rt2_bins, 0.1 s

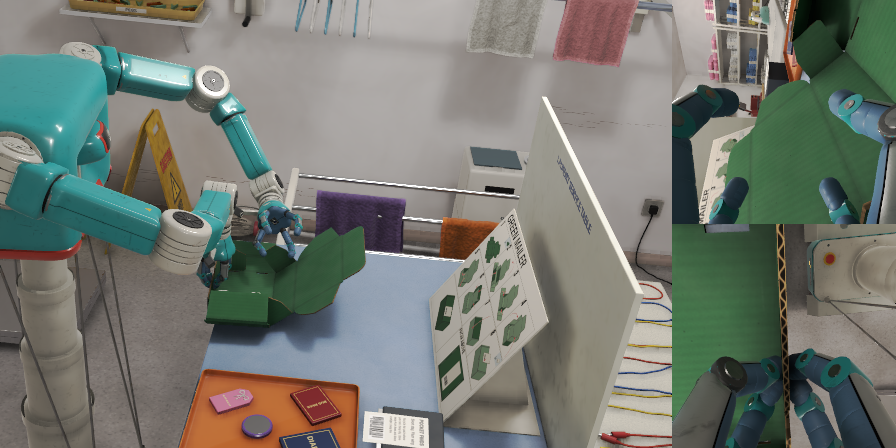R 379 -40 47, -4 0 -100, -64 77 2, 1, tips 0 -6 122, 8 0 122, 0 8 123, -7 0 122. L 523 40 111, 16 -98 -15, -79 -4 -62, 78, tips 0 46 123, 46 0 123, 0 -46 124, -45 0 123. Base. Camera 481 -1591 1087, 9 87 -49, 99 -5 9

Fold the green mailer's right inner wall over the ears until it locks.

0 128 128 127 128 130 128 255 128 128 128 128 128 128 128 128 128 128 128 128 124 129 127 129 129 124 96 128 128 128 128 128 128 128 128 128 128 128 128 128 128 128
